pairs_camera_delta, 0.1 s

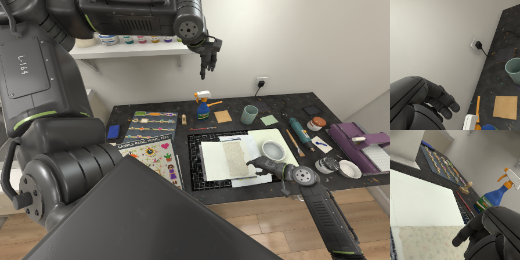R 276 185 621, -20 45 87, -69 -69 20, 29, tips 12 11 105, 12 68 106, 5 36 62, -8 34 56, -18 33 50. L 44 -210 471, 0 58 81, -52 69 -50, 49, tips 13 -9 105, 18 -71 106, 3 -70 105, -10 -71 102, -23 -73 92. Base. Head 31 54. Camera 695, 0 -58 -81

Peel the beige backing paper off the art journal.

R: position x=-5 y=+8 z=+20 rotation rx=+1.9 ry=-3.3 rz=+0.0 grip=-1 thumb thumb_x=+0 thumb_y=+0 thumb_z=+0 index index_x=+0 index_y=+0 index_z=+0 middle middle_x=+0 middle_y=+0 middle_z=+0 little little_x=+1 little_y=+0 little_z=+0 | L: position x=+0 y=+0 z=+0 grip=+1 thumb thumb_x=+0 thumb_y=+1 thumb_z=+0 index index_x=+0 index_y=+0 index_z=+0 middle middle_x=+0 middle_y=+0 middle_z=+0 ring ring_x=+0 ring_y=+0 ring_z=+0 little little_x=+0 little_y=+0 little_z=+0 | base forward=+0 left=+0 turn_left=+0.0 | head pan=-0.1 tilt=-0.1
